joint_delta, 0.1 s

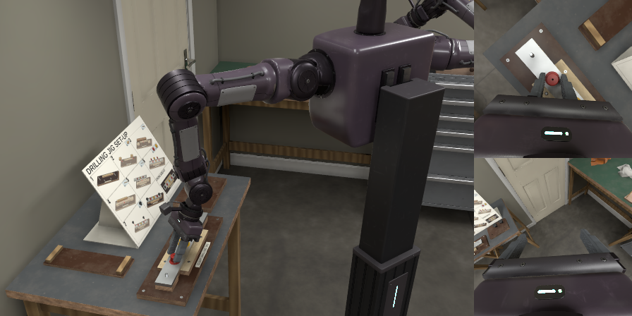R joints 96 128 -61 134 -65 27 -81, 362 -411 517, 71 24 -66, 26 -96 -7, 110. L joints -12 96 -52 112 -32 -38 13, 193 532 71, 0 42 -91, 100 -1 0, 31. Torso joints 921. Base. Camera -833 950 968, 75 -46 -47, -53 -85 -1

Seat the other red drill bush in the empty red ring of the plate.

L498536490528510509516500
